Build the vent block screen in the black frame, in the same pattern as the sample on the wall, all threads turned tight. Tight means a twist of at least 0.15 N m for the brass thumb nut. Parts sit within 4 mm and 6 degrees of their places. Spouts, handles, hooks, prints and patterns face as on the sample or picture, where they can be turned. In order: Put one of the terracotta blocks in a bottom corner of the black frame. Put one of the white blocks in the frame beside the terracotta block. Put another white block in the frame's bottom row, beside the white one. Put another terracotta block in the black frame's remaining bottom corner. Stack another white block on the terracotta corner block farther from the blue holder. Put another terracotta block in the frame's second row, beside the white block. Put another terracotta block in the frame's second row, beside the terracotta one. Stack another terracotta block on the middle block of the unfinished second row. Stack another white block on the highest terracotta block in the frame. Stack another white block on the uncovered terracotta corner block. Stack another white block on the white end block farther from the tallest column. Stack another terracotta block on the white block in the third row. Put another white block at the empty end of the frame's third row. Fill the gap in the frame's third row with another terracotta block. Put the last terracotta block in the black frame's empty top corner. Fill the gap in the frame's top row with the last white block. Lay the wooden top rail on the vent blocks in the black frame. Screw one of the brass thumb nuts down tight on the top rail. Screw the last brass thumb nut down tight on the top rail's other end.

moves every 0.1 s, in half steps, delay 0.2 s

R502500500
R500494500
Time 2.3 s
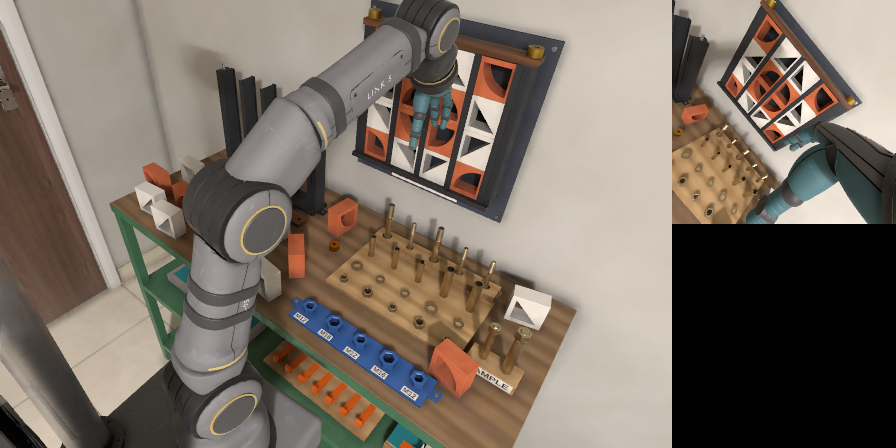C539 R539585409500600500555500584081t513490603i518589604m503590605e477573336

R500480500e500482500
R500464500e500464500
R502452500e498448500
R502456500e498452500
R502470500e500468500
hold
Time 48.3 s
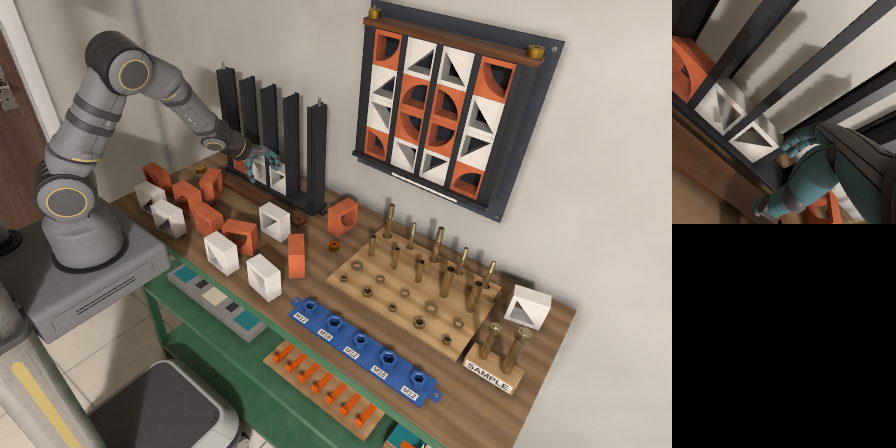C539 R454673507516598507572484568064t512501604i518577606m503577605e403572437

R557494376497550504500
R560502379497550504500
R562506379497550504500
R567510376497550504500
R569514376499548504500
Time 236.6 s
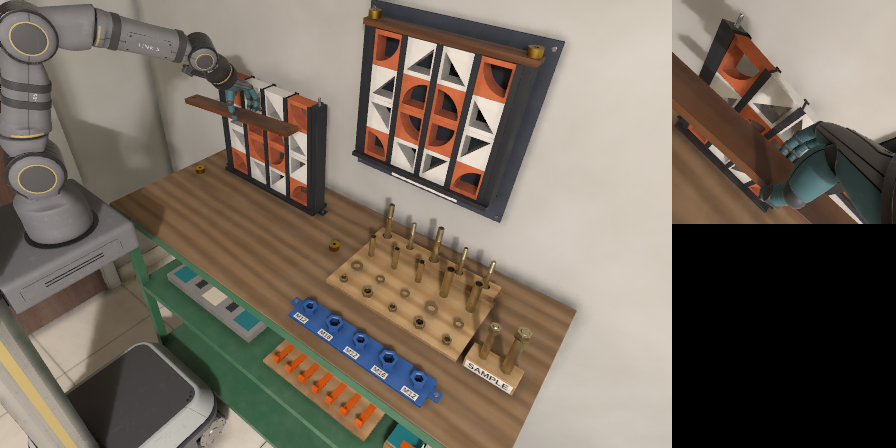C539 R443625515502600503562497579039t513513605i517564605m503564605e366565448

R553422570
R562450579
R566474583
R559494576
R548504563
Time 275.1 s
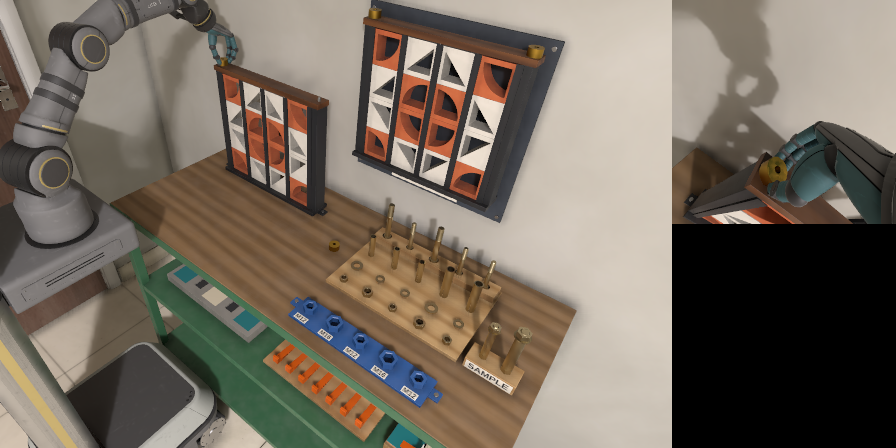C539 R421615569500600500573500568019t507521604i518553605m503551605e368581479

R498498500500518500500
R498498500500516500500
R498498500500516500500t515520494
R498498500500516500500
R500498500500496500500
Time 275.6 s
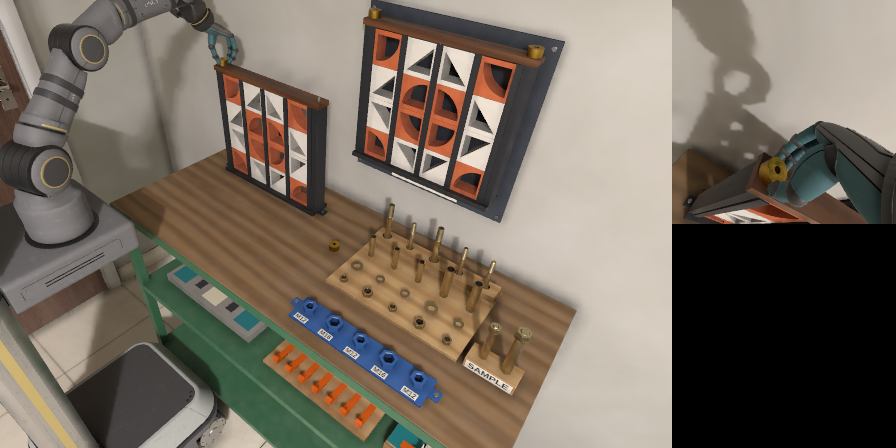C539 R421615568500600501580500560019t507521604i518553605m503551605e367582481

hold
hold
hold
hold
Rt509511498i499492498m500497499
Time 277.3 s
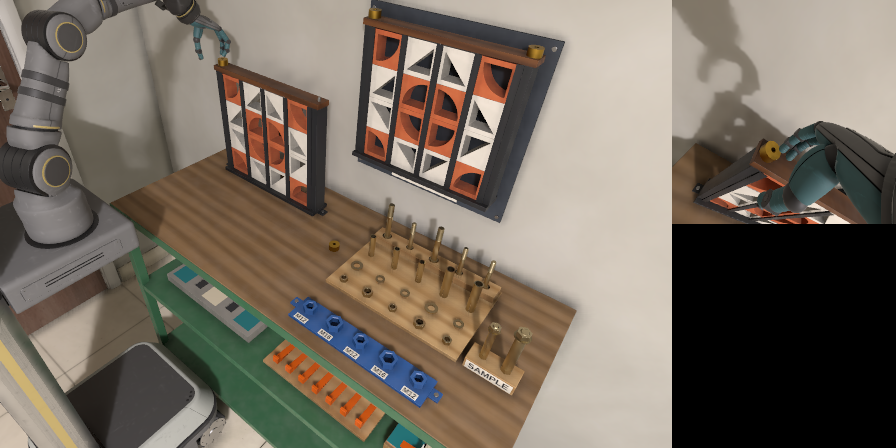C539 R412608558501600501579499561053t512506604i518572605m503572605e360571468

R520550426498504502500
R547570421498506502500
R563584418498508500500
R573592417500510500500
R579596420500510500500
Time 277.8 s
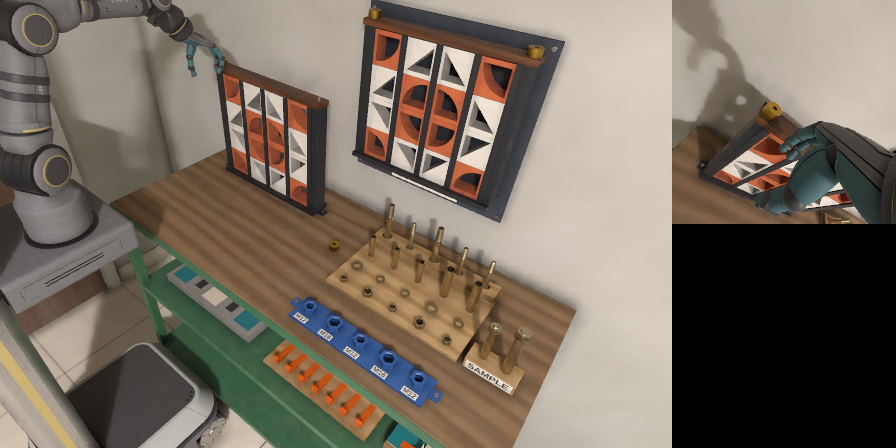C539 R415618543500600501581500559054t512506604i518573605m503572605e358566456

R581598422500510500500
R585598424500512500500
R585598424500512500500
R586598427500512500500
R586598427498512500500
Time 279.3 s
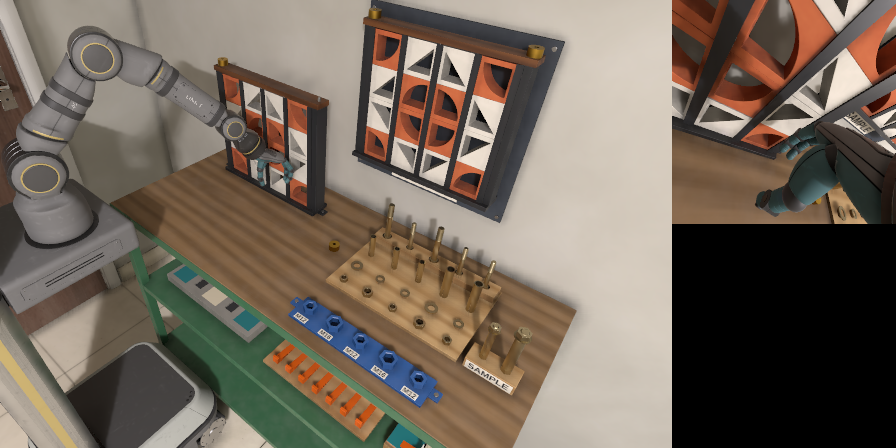C539 R465678500499600500592501539054t512506604i518573605m503572605e388581462

R545570466500504498500
R525544481
hold
hold
hold
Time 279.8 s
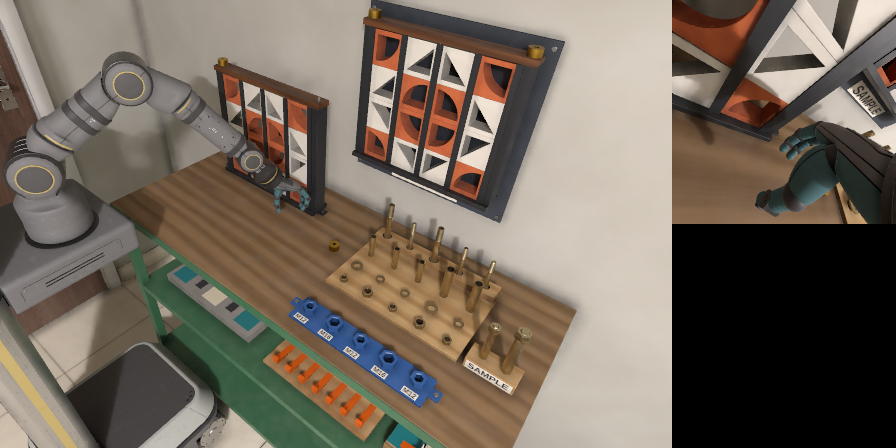C539 R474691494500600500593500536054t512506604i518573605m503572605e398590460

hold
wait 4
B500496500
B500485500
B500470499
R504502497 B500455499
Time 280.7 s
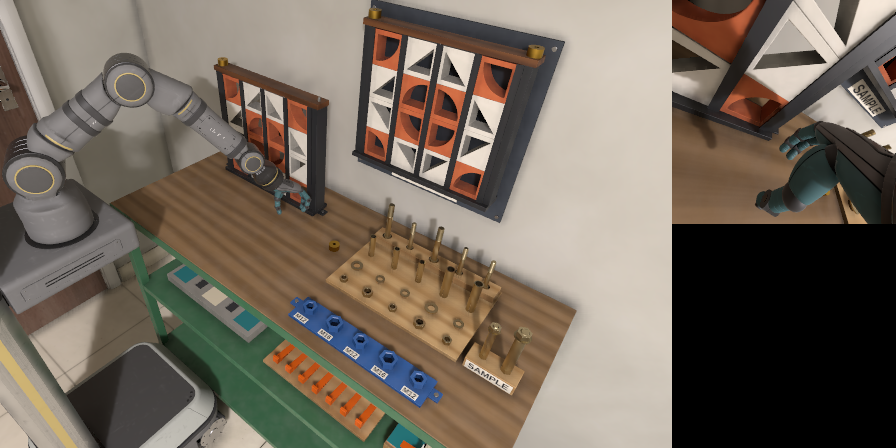C539 R475691493500600499593500536054t512506604i518573605m503572605e400590459

B500446499
B500442499
B500444499
B500450499
B501462500
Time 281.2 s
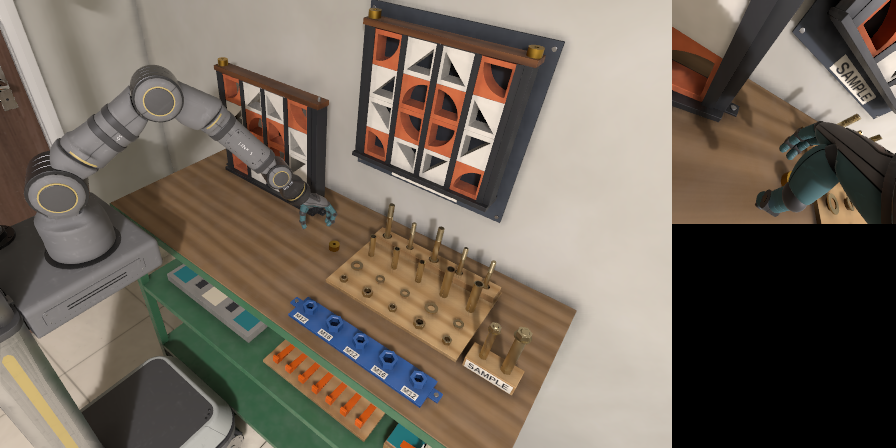C539 R497692475500600500593500535054t512506604i518573605m503572605e421590443

B501478500
hold
hold
hold
hold
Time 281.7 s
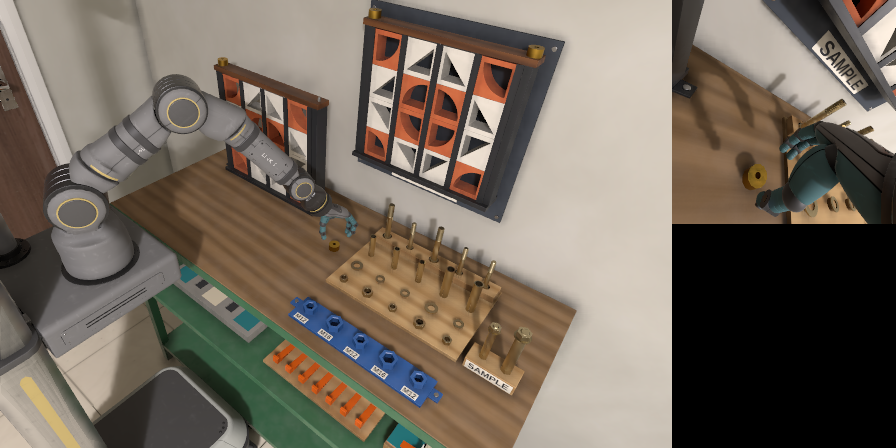C539 R505691469500600500593500535054t512506604i518573605m503572605e430590436

hold
hold
hold
R502522502t500506500i500494500m500495500
R504544503
R504560503t500506500i500494500m500495500
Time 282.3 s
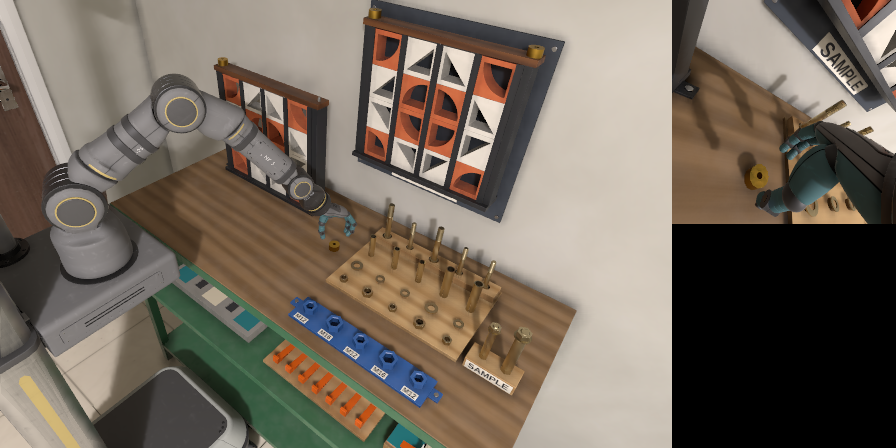C539 R506692469500600500594500535052t512507604i518571605m503572605e430590436

R502558502t500505500i500495500m500495500
R500540500t500504500i500495500m500495500
R500522500t500504500i500495500m500496500
Rt500504500i500496500m500496500
Ri500496500m500496500
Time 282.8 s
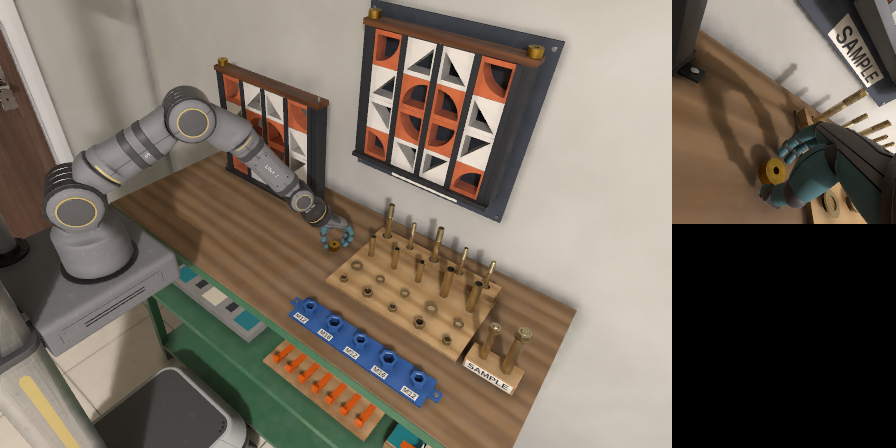C539 R506702469500600500593500535036t513515604i518562605m503563605e433597438

Rt500504500i500496500m500496500
Rt500504500i500496500m500496500
Rt500504500i500496500m500496500
Rt500499500i500501500m500496500
Rm500496500
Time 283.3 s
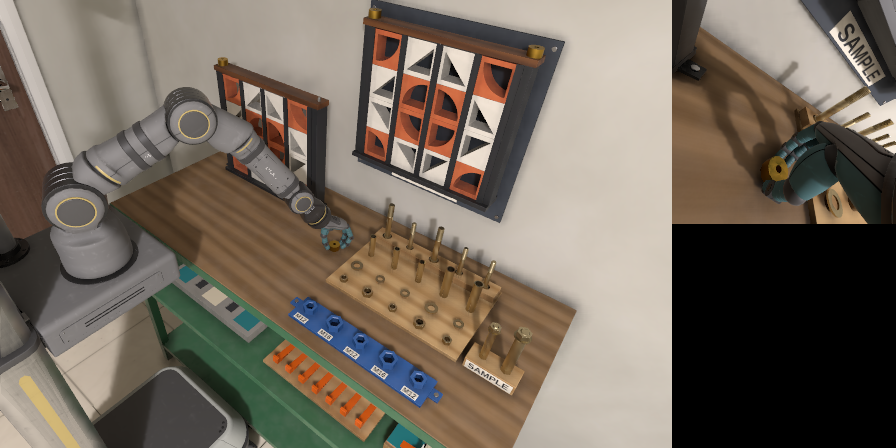C539 R506702469500600500594500535026t512519604i518558605m503557605e434597438

Rm500496500
Rt500501500m500501500
Rt501507499i500497500m501500500
Rt501510498i500495499m500499499
Rt500506499i500496499
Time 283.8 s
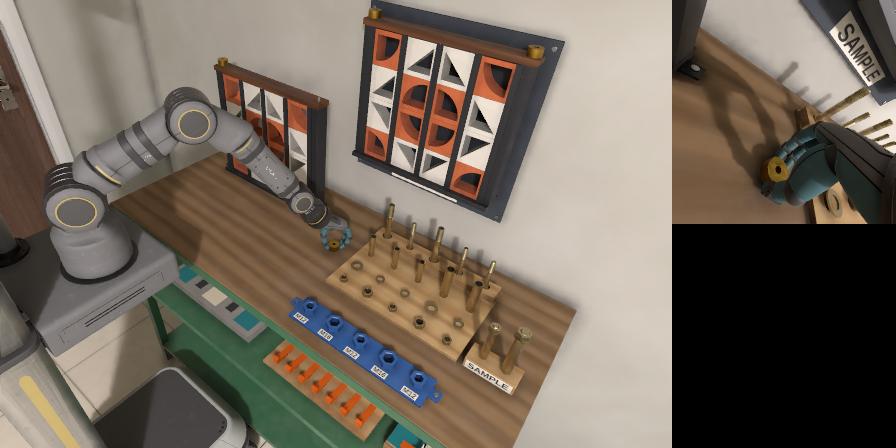C539 R506702469500600500594500535026t513518604i518558605m503555605e434597438

Rt500506499i500495499m500497499
Rt500508499
Rt501509498i499494499m500497499
hold
Rt501510498i499493498m500496499
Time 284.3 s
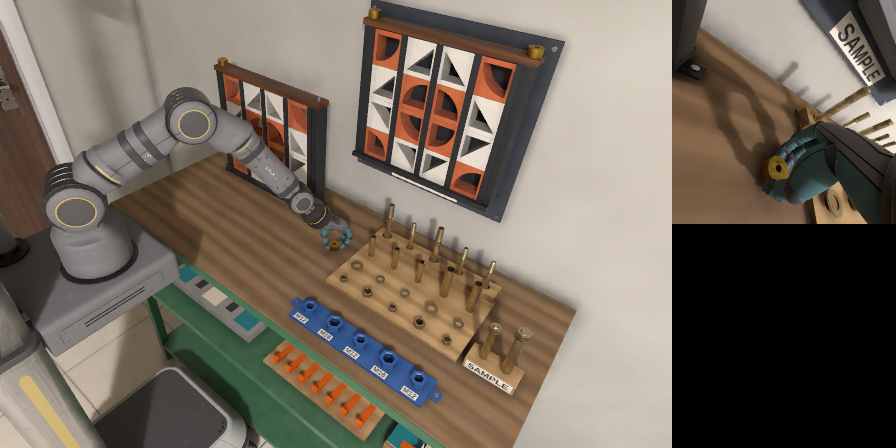C539 R506702469500600500594500535023t512520604i518557605m503555605e434597438

hold
hold
R500474500t501509498i500494499
R500444500
R500404502
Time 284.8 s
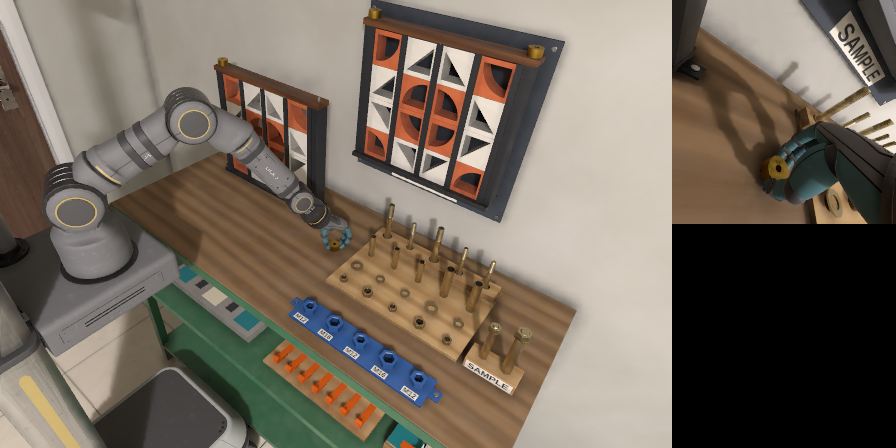C539 R506701469500600500594500535023t513520604i517557605m503554605e433597438

R497378504
R493362505500498500500t501511498i500493498
R491356509500494500500t501512497i500492498
R486354512500488502500t501513497i500491498m501496499
R484352516500482502500
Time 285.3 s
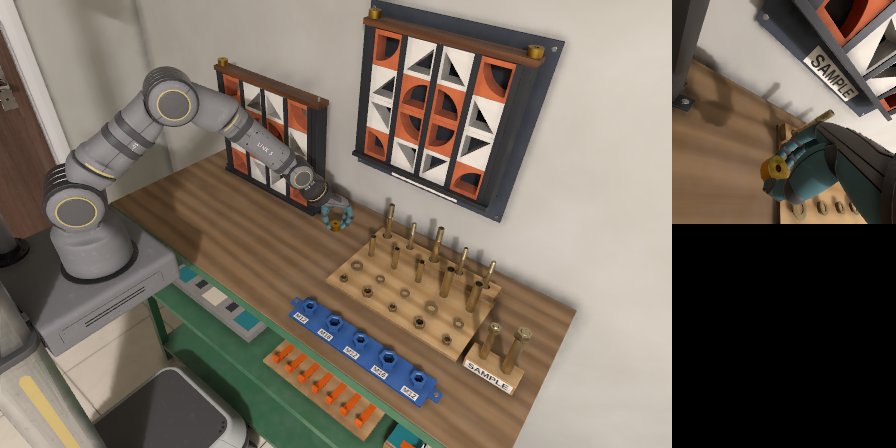C539 R505679470500600500593500536022t512520604i518557605m503554605e425584434

R479350519500476502500
R475350525500472500500
R472352533502470500500
R467356540502468500500
R464360548500466500500
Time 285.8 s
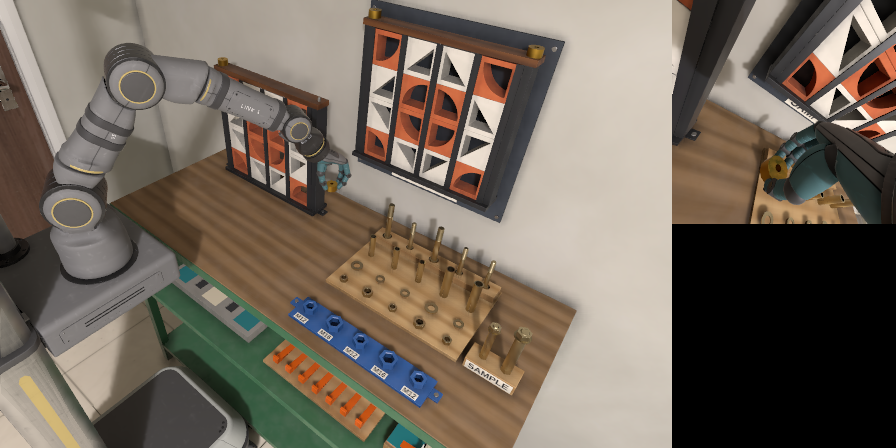C539 R501650474500600500587500550022t512521604i519557605m504554605e415573425

R460364555500464500500
R457370567500466500500
R458378577500466500500
R460392592500468502500t503513497i499491497
R467408601500472502500
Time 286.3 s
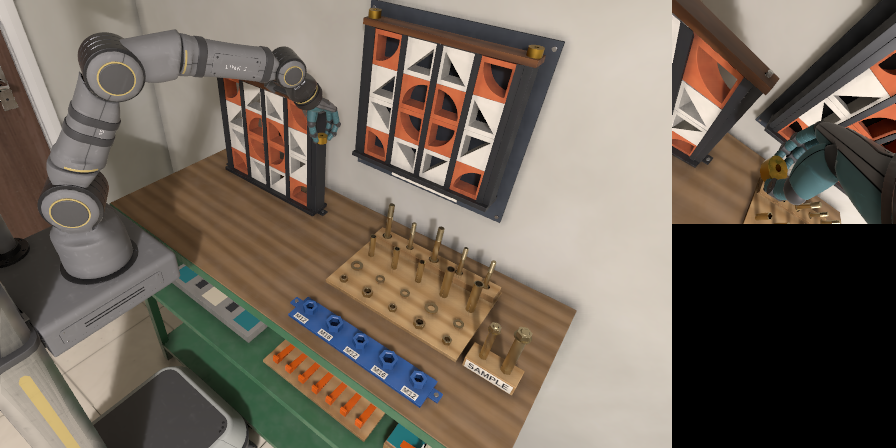C539 R493623486500600500573500569022t512521604i519557605m504554605e410570424

R482434607502478502500
R498458605502486500500
R514482593
R523498574
R520504547
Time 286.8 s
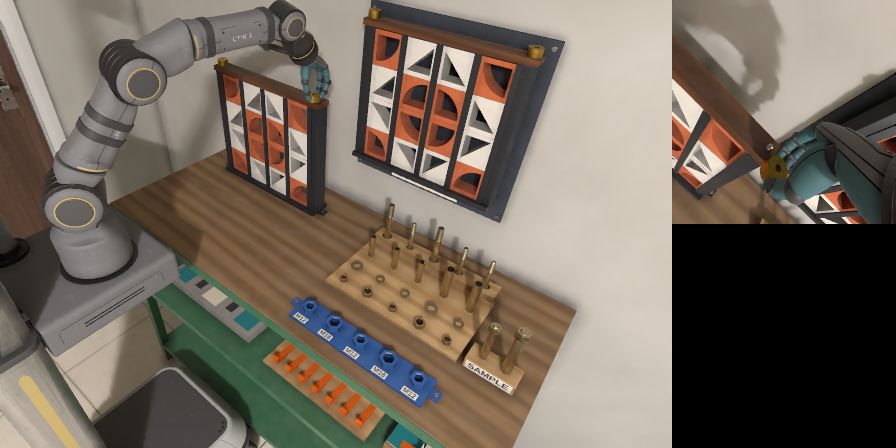C539 R490610506499600500562500579022t513520604i518556605m504554605e417577434

hold
hold
hold
hold
hold
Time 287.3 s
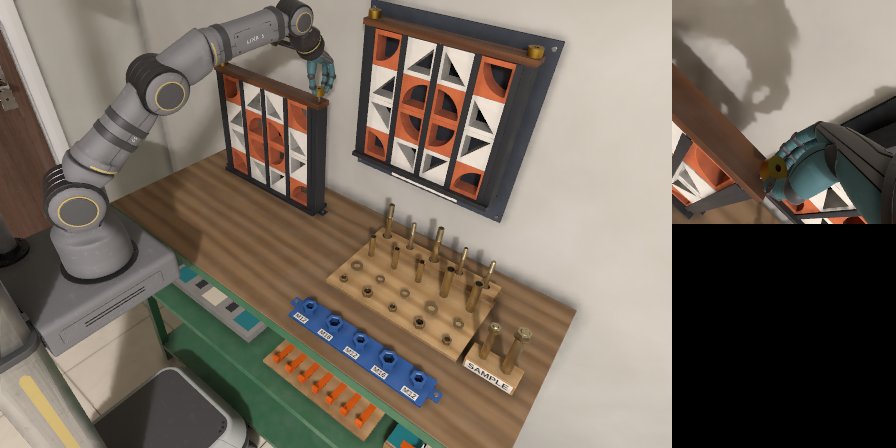C539 R492611512500600501562500579022t513520604i518556605m504554605e421583439

R500504498
R500508498
R500510498
R500510498
R502510500
R502508500
R500508500
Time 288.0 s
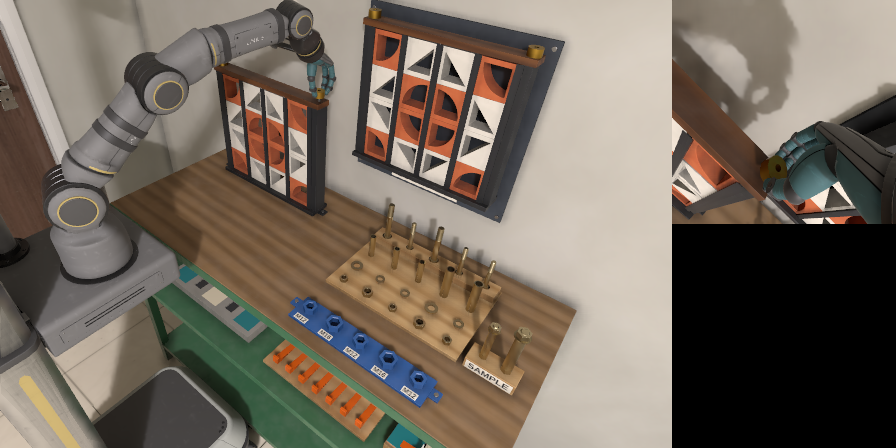C539 R492612511500600501562500579022t513520604i518556605m504554605e421582438

R500508498498502500500
R500504498500514500500
R500504498500528500500
R500502498500538500500
R500502498500544500500
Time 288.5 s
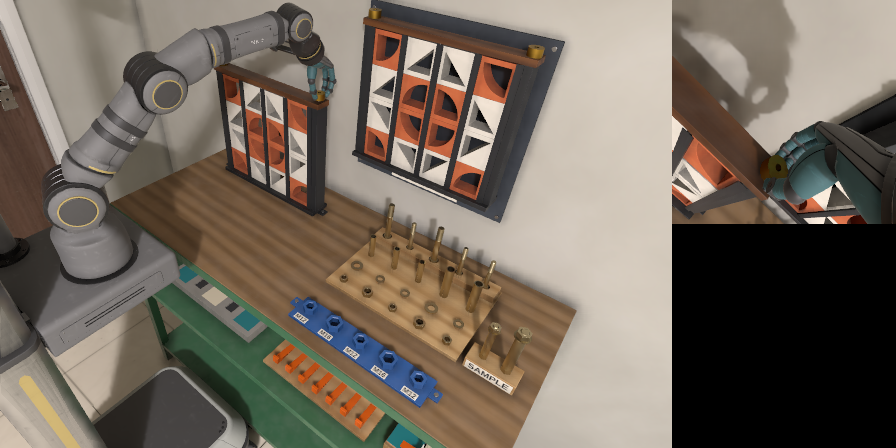C539 R493613511500600500564500577022t513521604i518557605m504554605e420581439

R500502500500546500500
R500502500500548500500
R500502500500548500500
R500502500498548500500
R500502500498548500500
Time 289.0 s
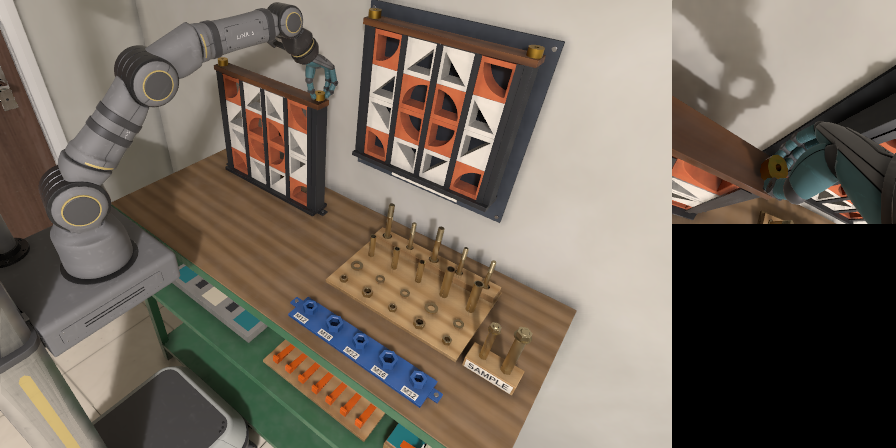C539 R492614511500600501584500554022t513521604i518557605m504554605e415580442

R500502500500548500500
R500502500500546500500
R500502500500546500500
R500502500500546500500
R500502500500546500500
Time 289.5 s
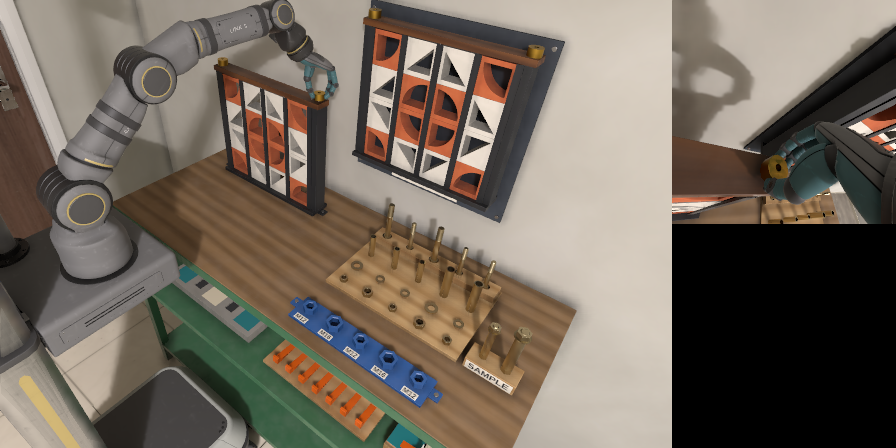C539 R492614511500600501597500525022t513521604i518557605m504554605e414582447

R500502500500534500500
hold
hold
Rt504513497
hold
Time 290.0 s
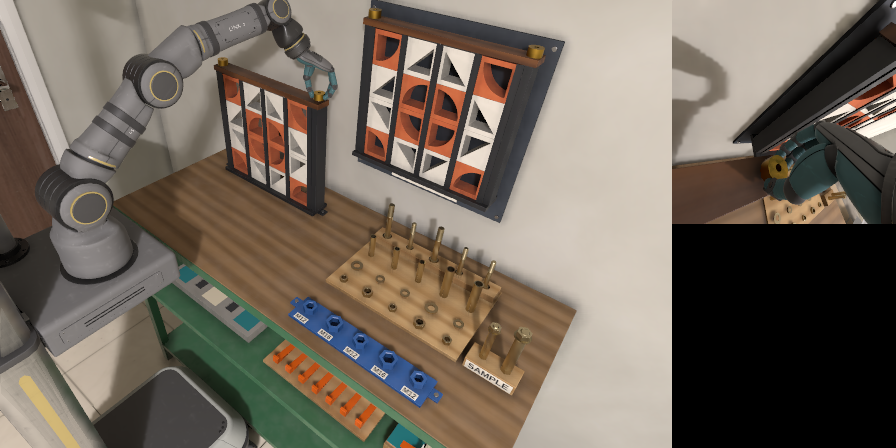C539 R492614511500600501600500502022t512521604i518557605m504554605e414587452

hold
R501500504t502506499i499496499m500498499
R501500506t499500500i500499500m500501500
R499500508t500499500i500501500
R495502505t500499500i500502500m500502500
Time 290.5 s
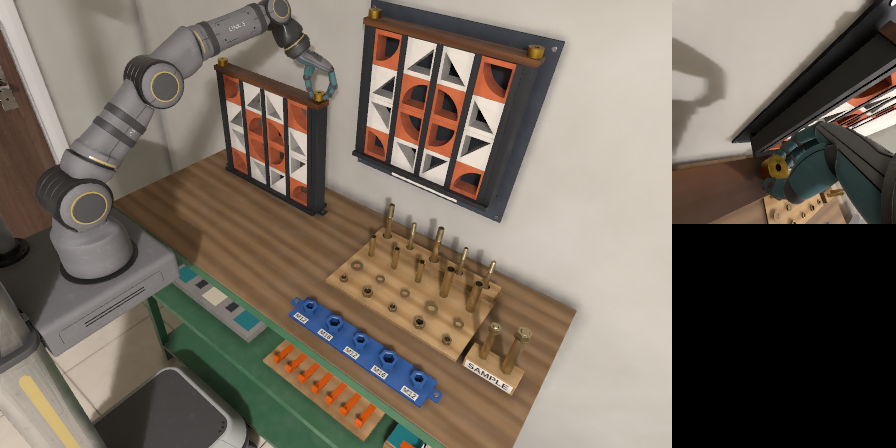C539 R492614511500600500600500501022t513520604i518557605m504554605e415587452

R491502505t501499500i500502500m500502500
R490502499t500498500i500503500m500503500
R483500476500496500500t500494500i500507500m500510500
R472500452500492500500t500495500i500508500m500510500
R456498448500490500500i499507500
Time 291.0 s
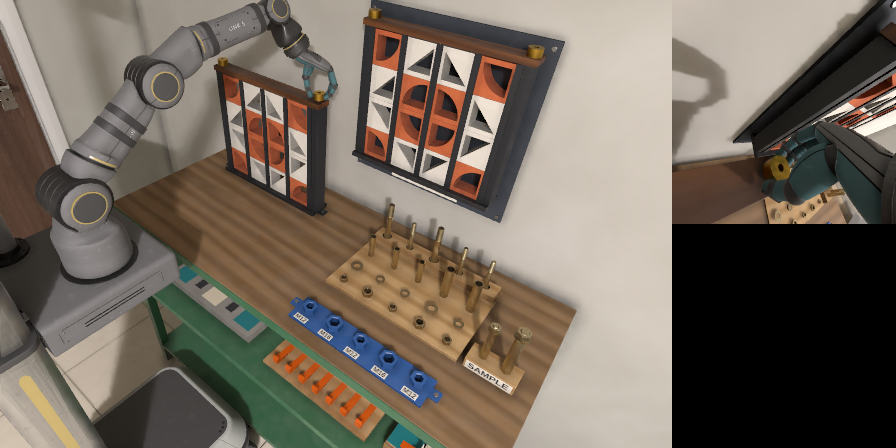C539 R491614512500600500600500501030t513518604i518561605m503559605e413585451

R444500464500488500500m500502500
R441500504500488502500i499500500m500499500
R450502542500488502500i500499500m500498500
R473502565500488502500i500498500
R498502580500486500500i501498500
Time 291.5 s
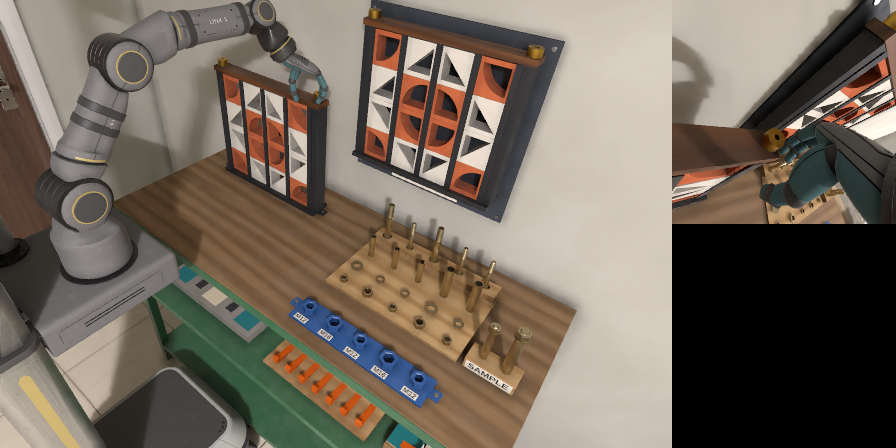C539 R482614506500600500600500508042t513513604i516570605m503567605e404574443

R530504566500486500500i501500500
R555506543500486500500i501498500m501507501
R567508497500486502500m501509501
R562506456500488502500m501508501
R538500426500488500500m500506501
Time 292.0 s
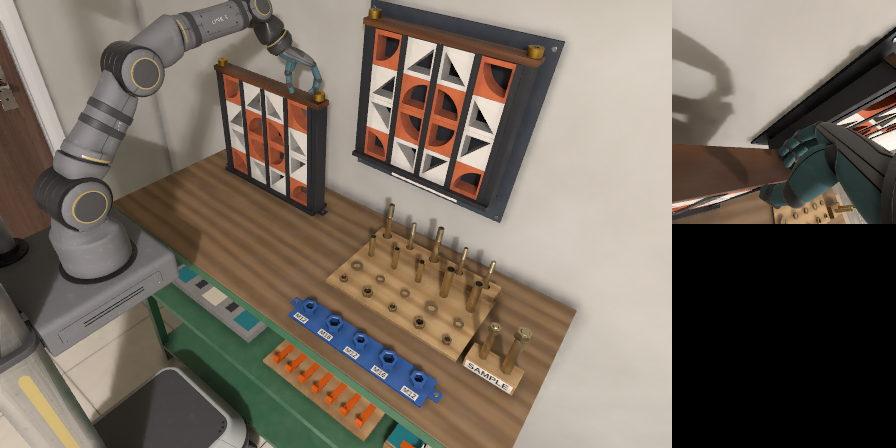C539 R484614518500600500599499516038t513513604i517566605m503562605e411583451

R514500411500488500500
R479498427500488500500m499499500
R456500450500488500500m500497500
R442500492500488500500i500495500m500496500
R444500529500488500500i500497500
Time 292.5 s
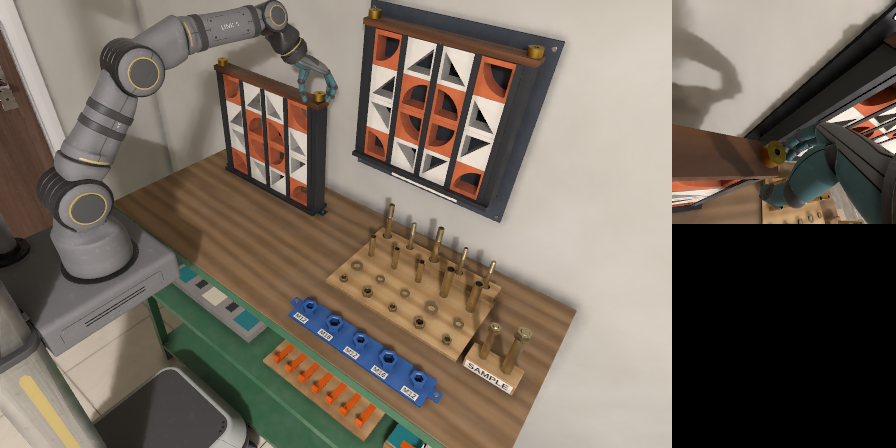C539 R488614505500600500597500525043t513513604i518568605m504569606e407574440

R462502562500488502500
R484502579500488502500i501499500
R515504571500488502500m500501500
R544506552500486502500i500501500m501507501
R565508509500486502500i500502500m501510501
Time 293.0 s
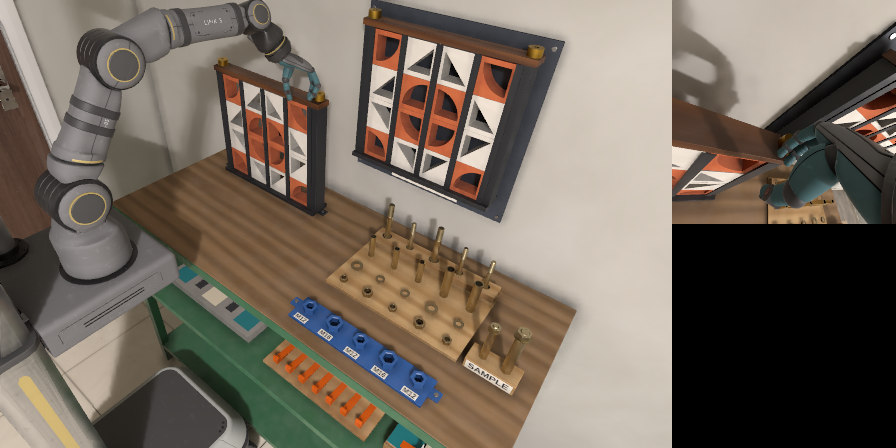C539 R479613511500600501595499532035t513513604i518564605m503558604e406574442

R569506469500488500500m500509501
R553500434500488500500
R531500415500488500500
R498500423500488500500m499499500
R467500443500488500500i499496500m500497500
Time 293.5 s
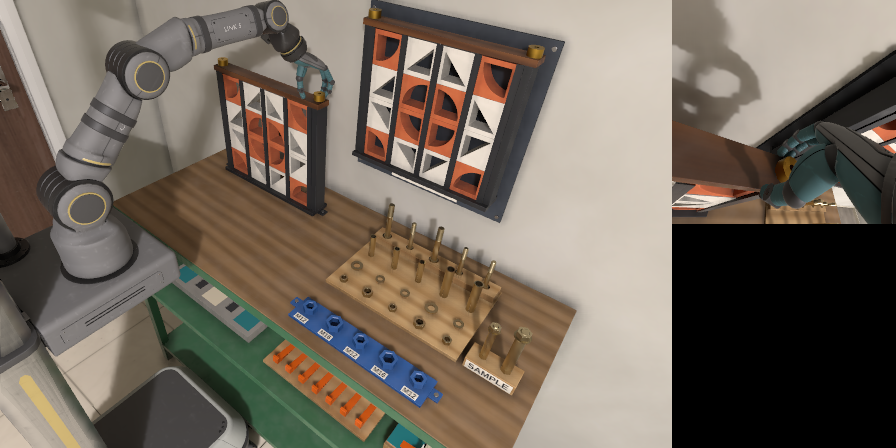C539 R490615511500600500591500540042t513513604i518567605m504570605e411577441

R444500481500488500500m500496500
R437500518500488500500
R449500552500488500500
R468502574500488502500
R503504573500488502500i501500500
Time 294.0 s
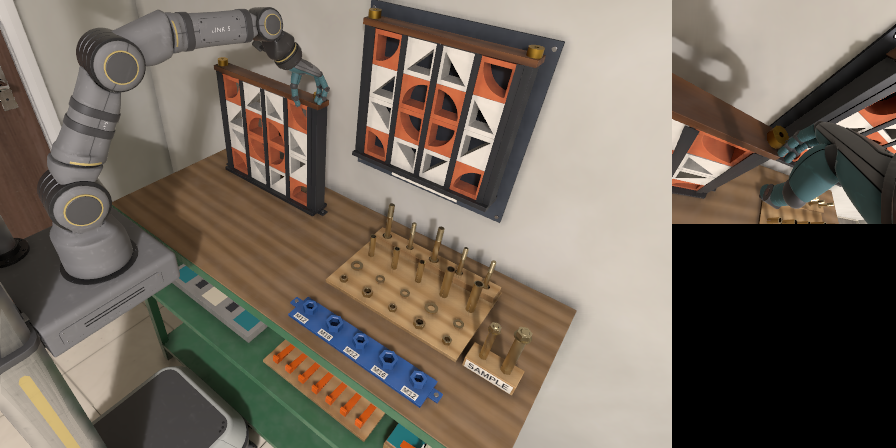C539 R483614504501600501588499548039t513513604i516564605m504566606e404570434

R532504561500486502500i501501500m501507501
R562508522498486502500m501510502
R575506482500488500500i500501500m500509501e554532501
R564502446500488500500e536508472
R549500422500490500500m499503500
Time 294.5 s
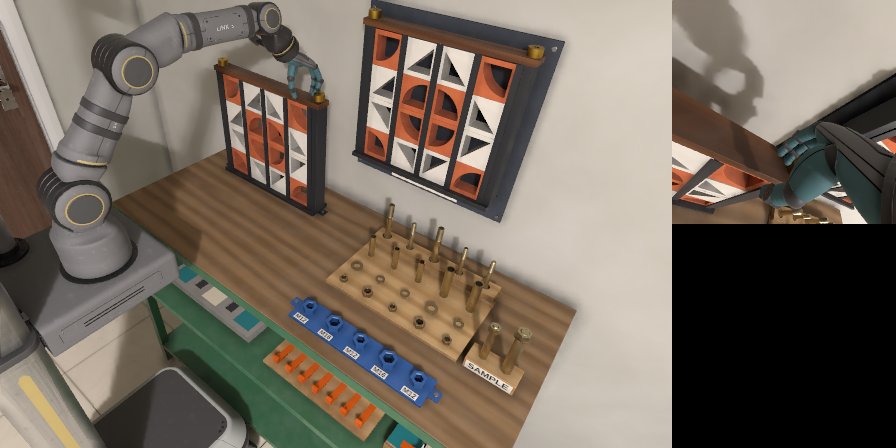C539 R485615514500600500583500555039t513513604i518565605m504564605e412577441

R514498421500488500500
R480498435500488500500i499496500m499497500
R450498469500488500500i500495500m500496500
R434498508500488500500i500498500
R440500543500488500500
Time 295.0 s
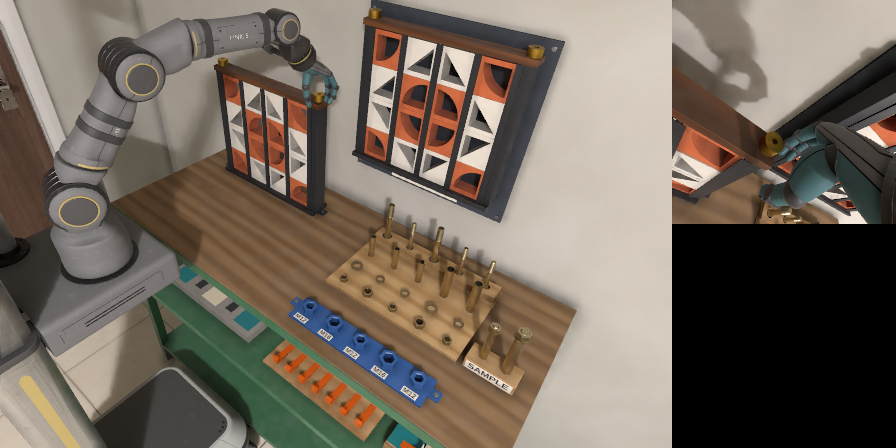C539 R490615502500600500579500562041t513513604i518566606m503568605e410572431

R453502566500488502500
R486502573500488502500i501501500
R517504567500486502500i500501500m501507501
R556506534498486500500m500509502
R575506496500488500500m500508501
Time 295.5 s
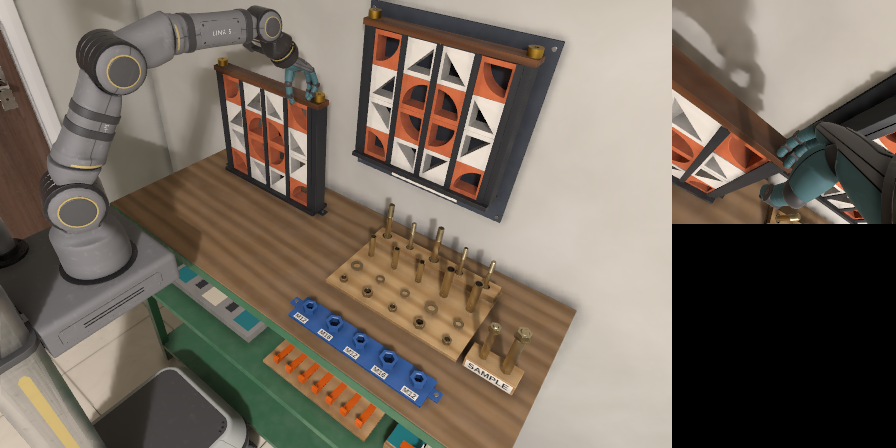C539 R480614510500600501574499568036t513513604i518565605m504559604e410573435

R574500457500488500500
R566500430500488500500m499502500
R530500423500488500500m499499500
R495500431500488500500m499497500
R457498462500488500500i500496500m500497500
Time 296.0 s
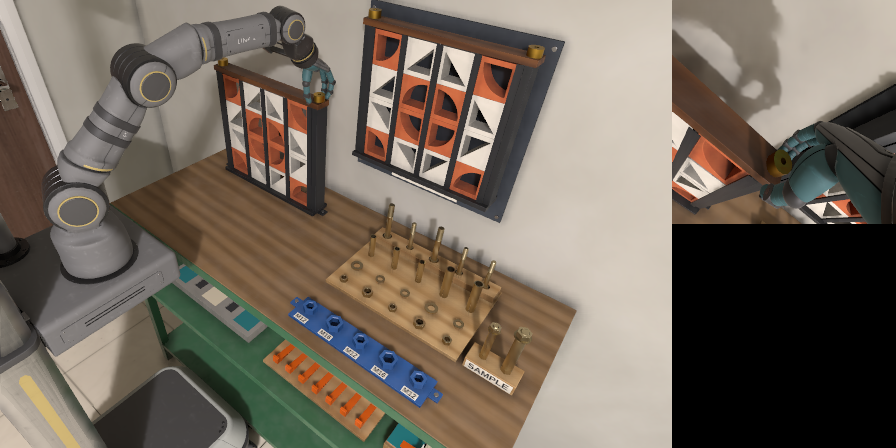C539 R493615507500600500567500574043t513513604i518569606m504569606e418577434

R432498495500488500500i500499500
R429500533500488500500
R438500558500488502500
R469502571500488502500
R503504569500486502500
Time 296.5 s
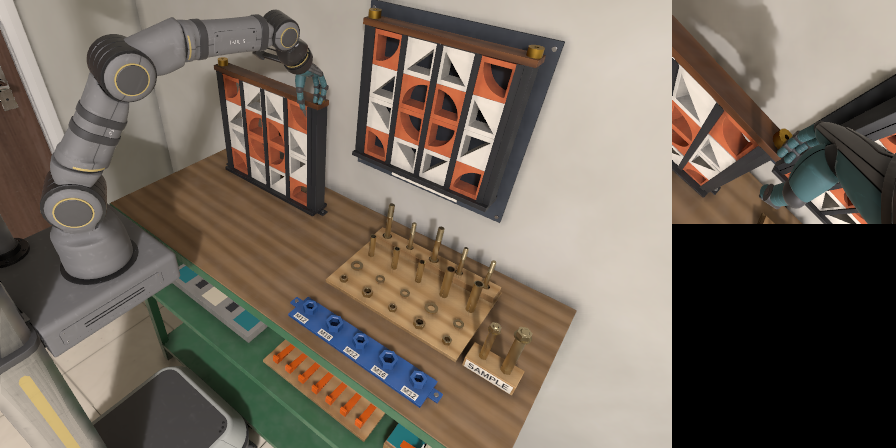C539 R484614502501600500561499579038t513513604i517565605m502562605e411571429

R547506542500488502500m501508501
R576504508500488500500
R583500470500488500500m500501500
R578500442500488498500m499499500
R548500430500488500500
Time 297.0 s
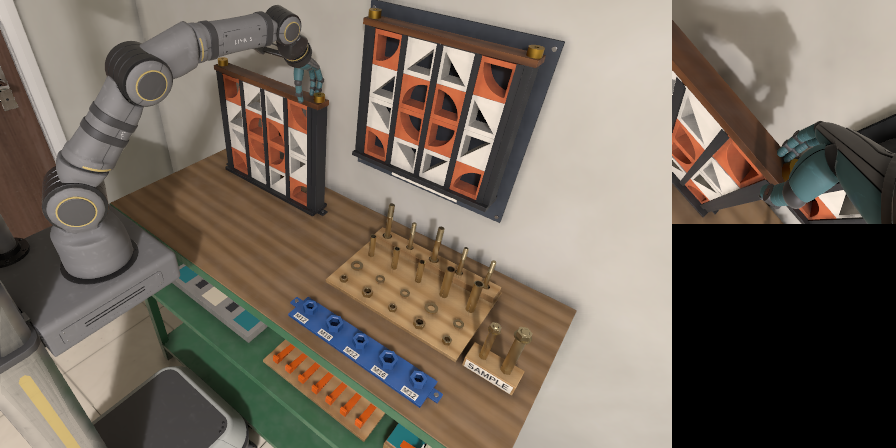C539 R487615511500600500554500584041t513513604i518565605m505568606e420580435

R509498431500488500500
R464498453500488500500
R432498483500488500500
R421500518500488500500
R426500545500488500500
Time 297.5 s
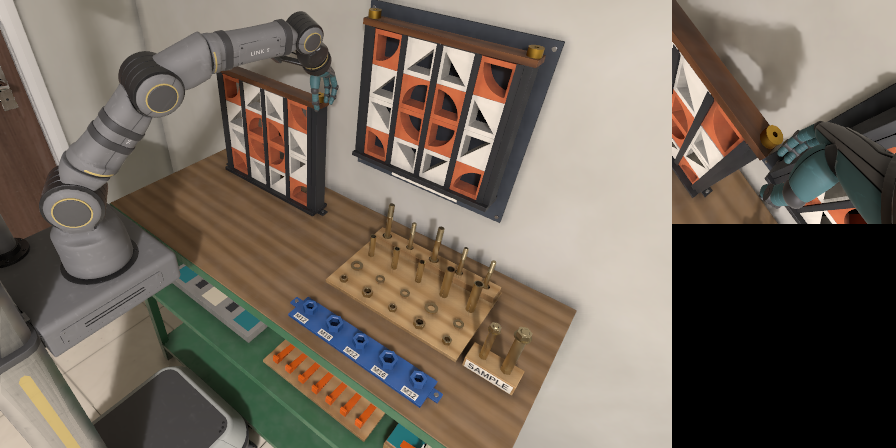C539 R492615500500600500547500588040t513513604i518565606m504566605e419576428

R455500563500488502500
R487504571498486502500m501504501
R537506553498486502500m501506501
R571504527500488500500
R569502513500492500500m500501500
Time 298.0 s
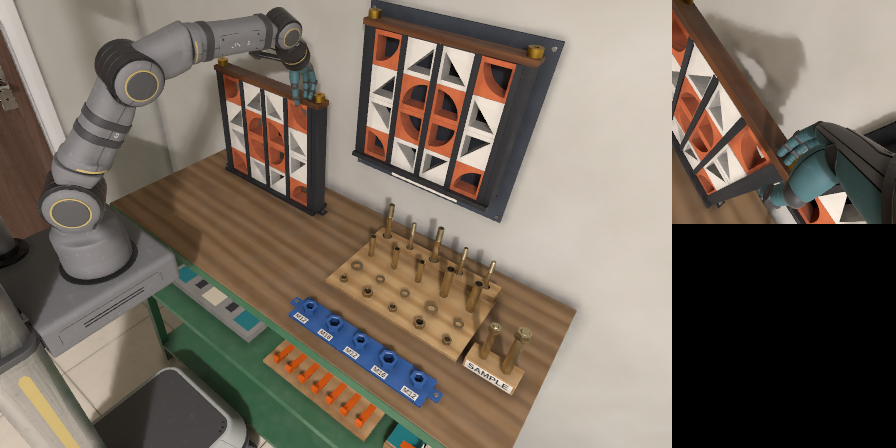C539 R482614508500600500540500592039t513513604i518565605m503565605e419577432

R551502509m499499500
hold
hold
hold
hold
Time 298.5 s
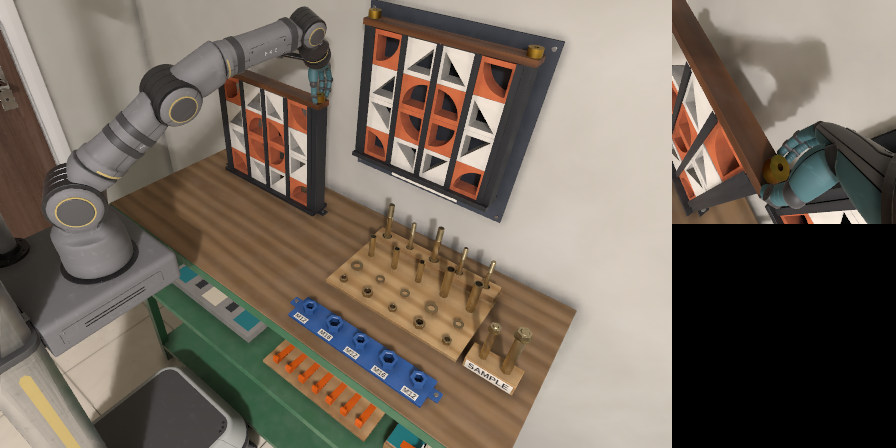C539 R492615512500600500535500594040t513513604i518565605m503566605e427588439

hold
R500498500500502500500t500503500i500497500m500497500
R500498500500506500500t500505500i500495500m500495500
Rt500505500i500495500m500495500
Rt500504500i500494500m500495500
R500498500500504500500t500504500i500494500m500495500
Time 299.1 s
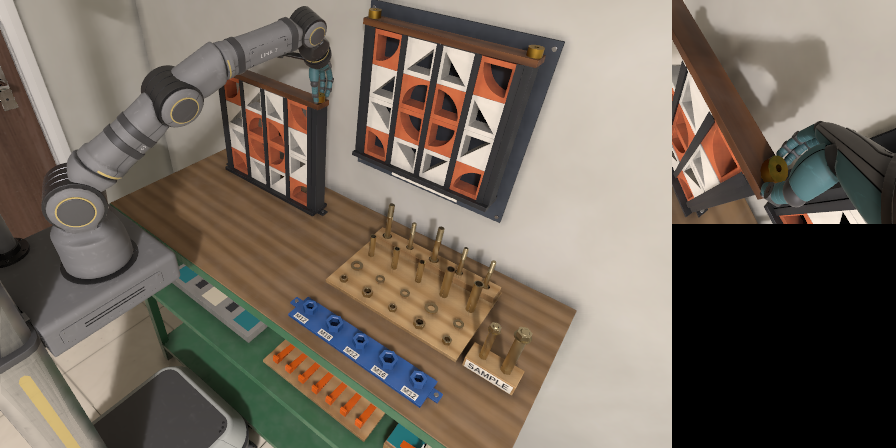C539 R492615512500600500537500593031t513517604i518561605m503561605e427588439

Rt500499500i500494500m500495500
R502498500500504500500i500499500m500495500
Rm500495500
R502500498500504500500m500495500
R500500498500506500500t500502500i500497500m500499500
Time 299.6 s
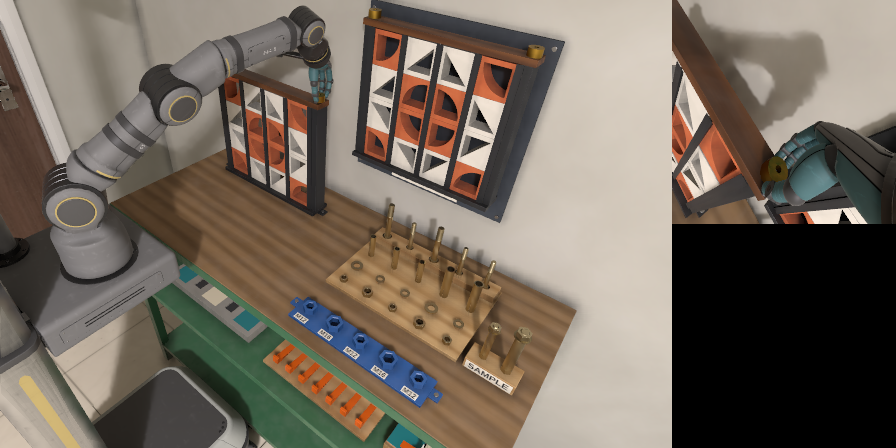C539 R493615512500600500539500592027t512517605i518557606m503554606e426587439

R500500498500516500500t501510498i500492498m500498498
R500500498500528500500t501518496i499487496m500495497
R500498498500538500500t502518495i499487495m501494497
R500498498500544500500t502514497i499490497m501495498
R503498496500546500500t503514497i500489497
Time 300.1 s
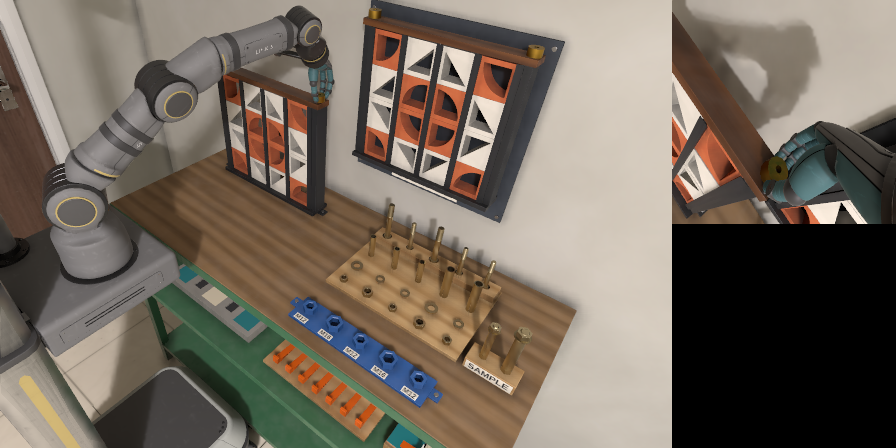C539 R492615512500600500551500586023t511519604i518555605m503554605e424584438

R500498498500546500500t503513497i500490497
R500498498500546500500t504514497i499489497
R500498500500546500500t505516496i499488496
R500498500500546500500t506518496i499487496m500495499
R498498500500546498500t507519495i499486496
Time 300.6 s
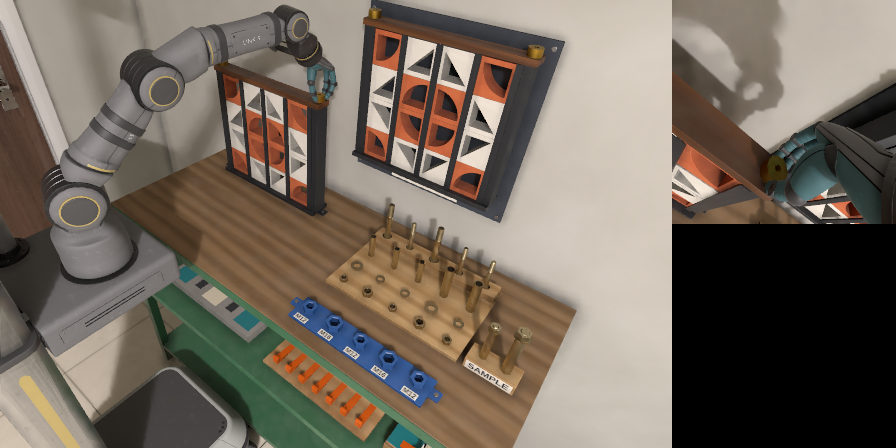C539 R493615512500600500575500566020t509520604i518555605m504552604e418581440

R498498500500546498500
R498498500500548500500t509518495i498487495
R500498500500548500500
R500498500500548500500t511518495m500495498
R498498500500546500500
